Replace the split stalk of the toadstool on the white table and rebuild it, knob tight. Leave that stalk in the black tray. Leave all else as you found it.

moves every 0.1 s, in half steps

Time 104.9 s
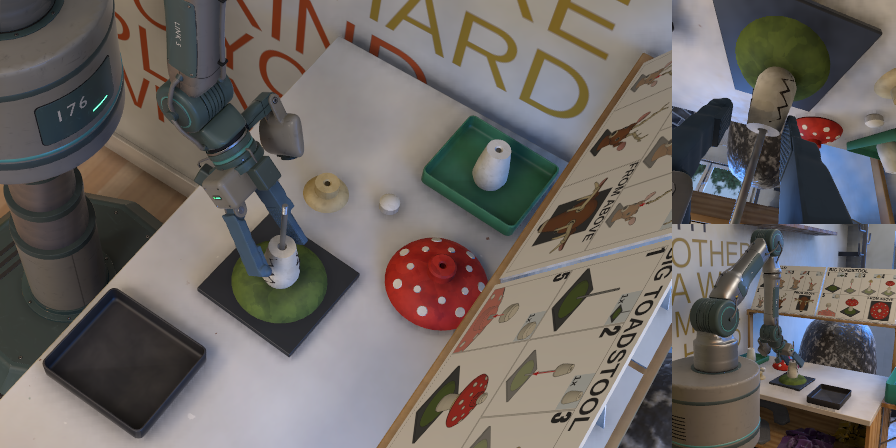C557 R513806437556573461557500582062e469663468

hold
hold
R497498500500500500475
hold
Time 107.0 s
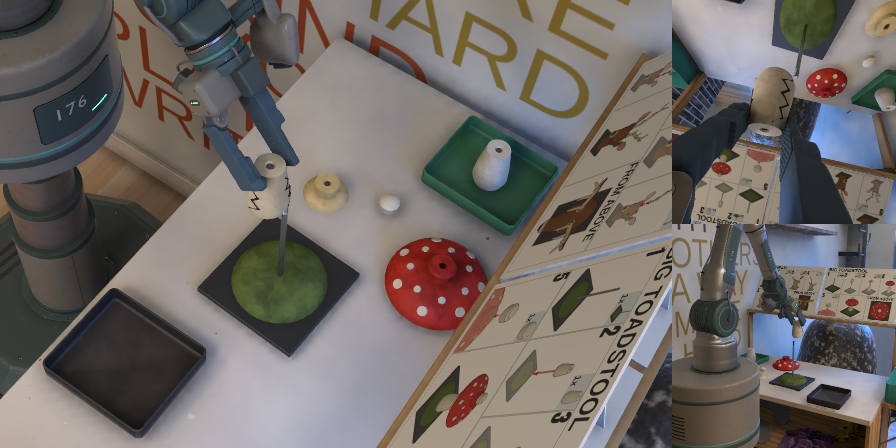C557 R506754432553573458563499578042e428629495

R413560429498524501500
R408582424498526501500
R406586426499528501500
R406586428499528501500
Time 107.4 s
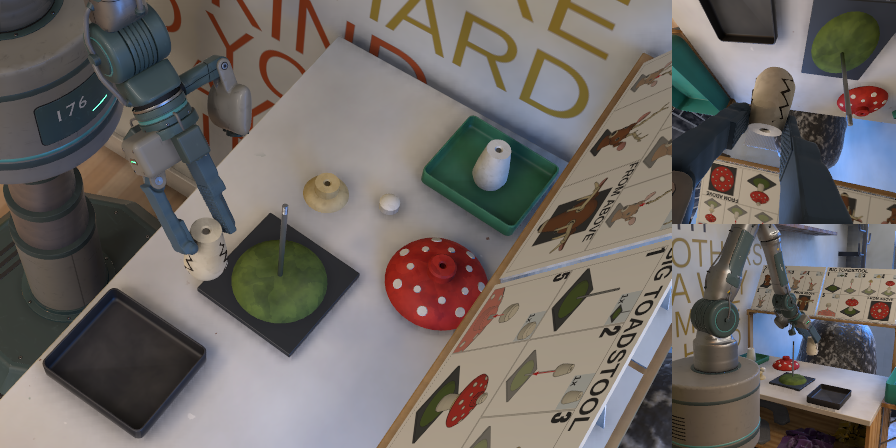C557 R487771416544574449576499565042e433635481

R405586430499528502500
R407586431499526502500
R410586433497526500500
R425586446497522501500
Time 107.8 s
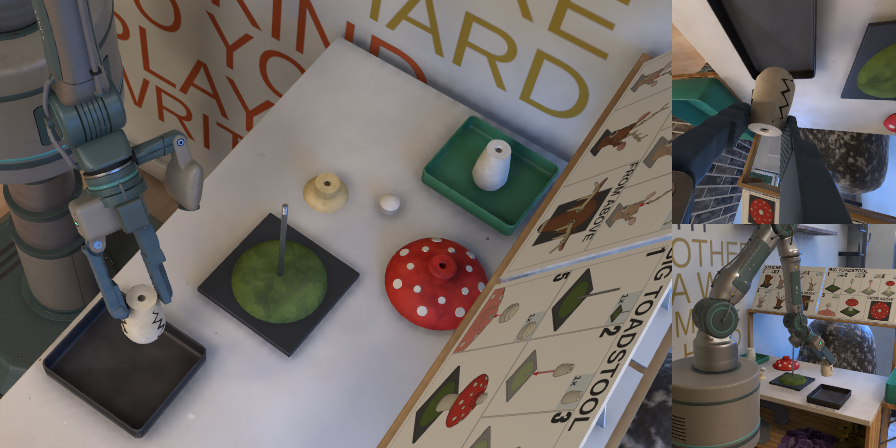C557 R468790401535574442586499551042e436647459

R446586461499516502500
R470584479499510502500
R486580493
R495562502
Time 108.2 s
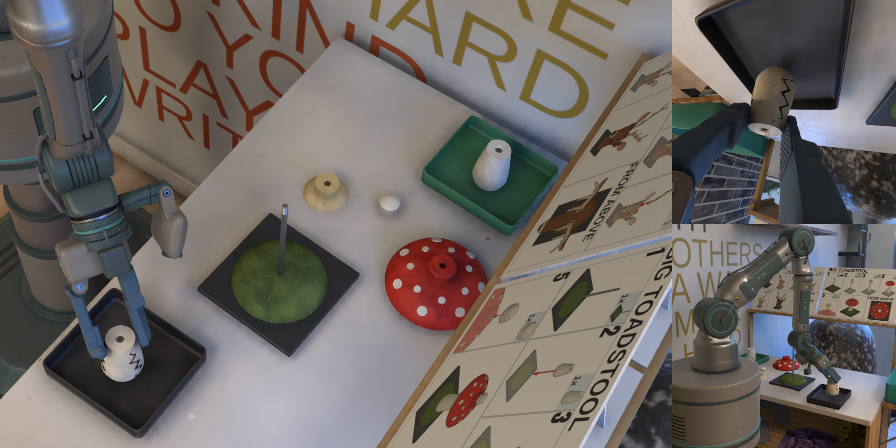C557 R463807397531574440589500546042e439662443

R498542504
R498526504
R499518502
hold
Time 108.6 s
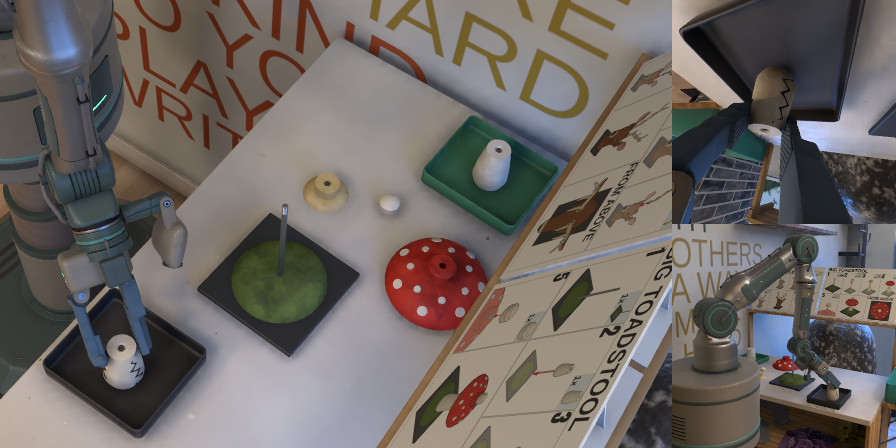C557 R463812397531573439589500546043e441669438

hold
hold
R500510504502500501520
hold
hold
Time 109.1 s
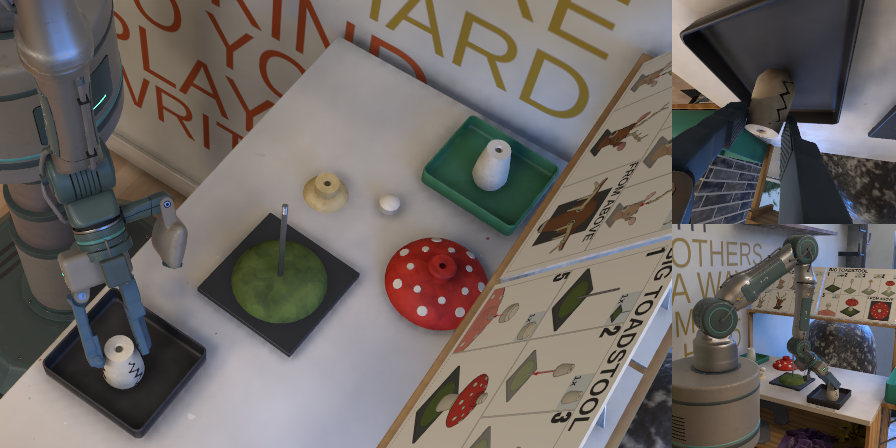C557 R463813397531574439589500545055e441669438

hold
R499496502
hold
hold
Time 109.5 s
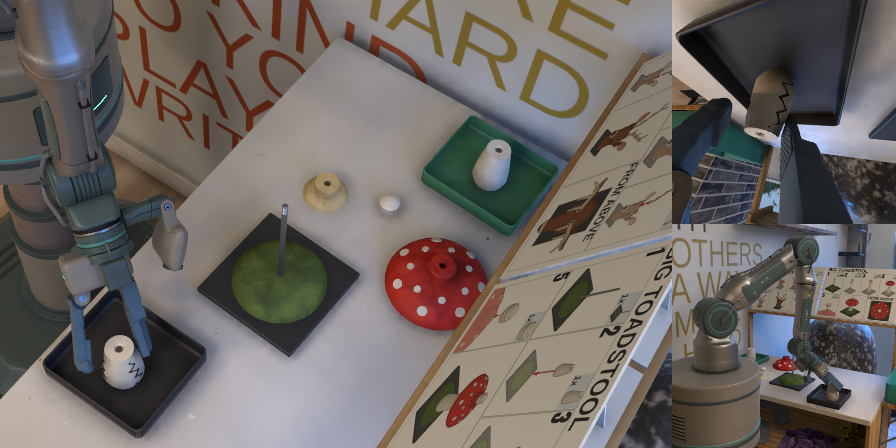C557 R463813397531574440589500545063e441670438

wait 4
R501498503
hold
R500496504
R500496504
hold
R498490508
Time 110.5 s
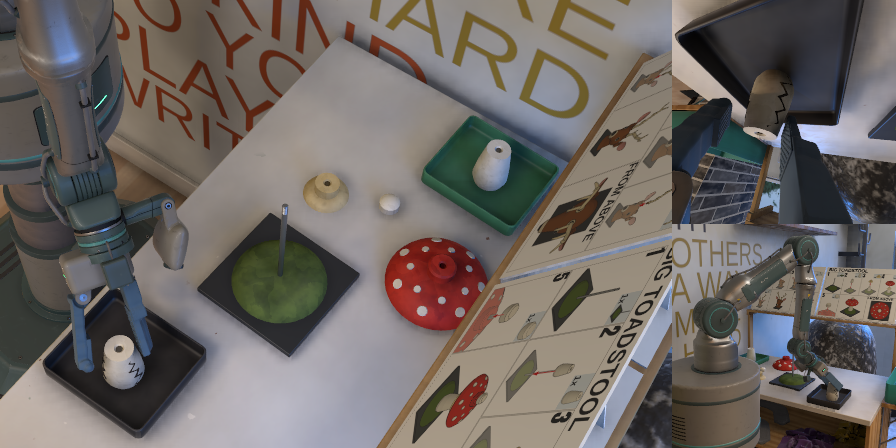C557 R463813397531574440589500545063e442670438

R496476521
R497460541500498500500
R498450566502494501500
R521456587504486502500
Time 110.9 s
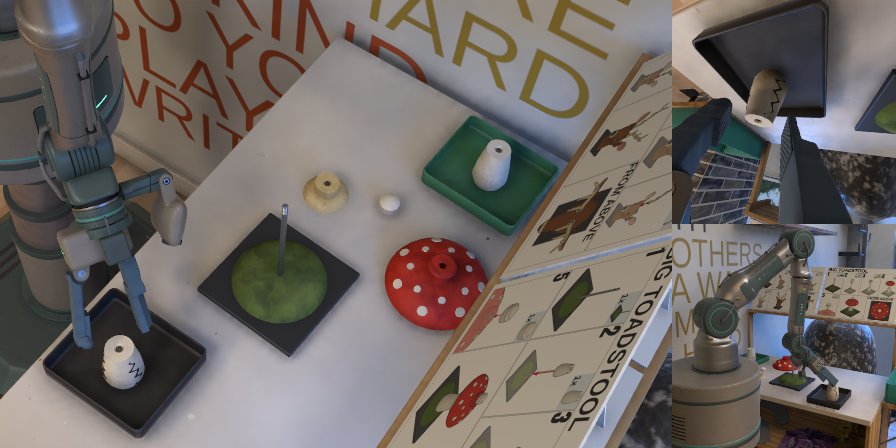C557 R462806405532574441588500547063e441663444

R557476602507474504500
R586494612508466507500
R595500615509464508500
R595502617510464507500
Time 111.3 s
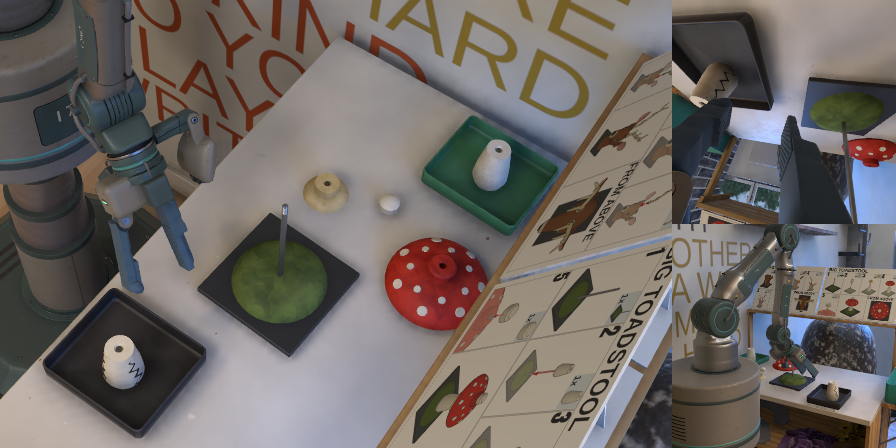C557 R477803427539578452576501565063e452657457

R592500617510462506500
R593500617510460507500
R592500616508460509500
R597498612506460508500
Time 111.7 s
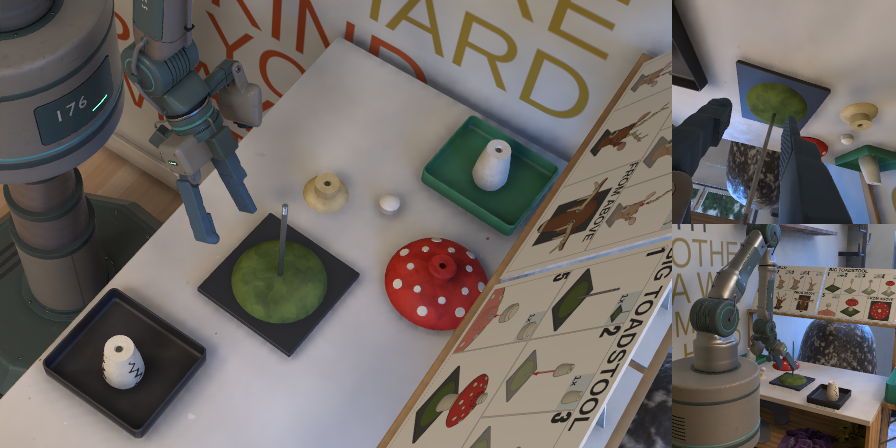C557 R497804451545583468556501583063e464654474

R603498609506460505500
R608498599504460502500
R617498587501460497500
R625496574501460493500
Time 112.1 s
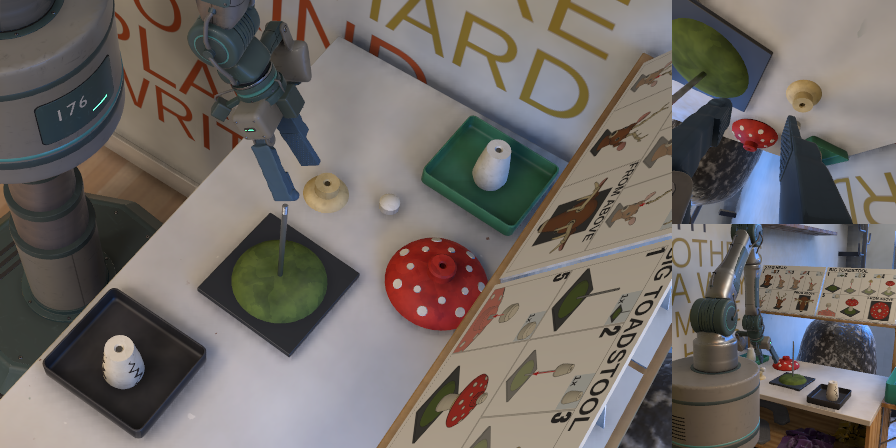C557 R520804472550585483531501595063e472655489

R632496562501460489500
R636496548498462484500
R641496536498464480500
R642494527502464478500
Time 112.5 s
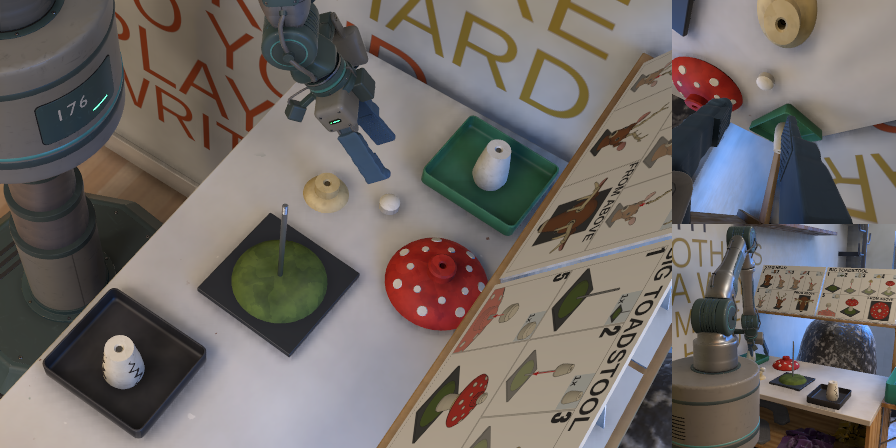C557 R548804484561579497504501600063e479661493

R637494522503466476500
R622494518502470476500
R601494516502476480500
R577494512502482484500
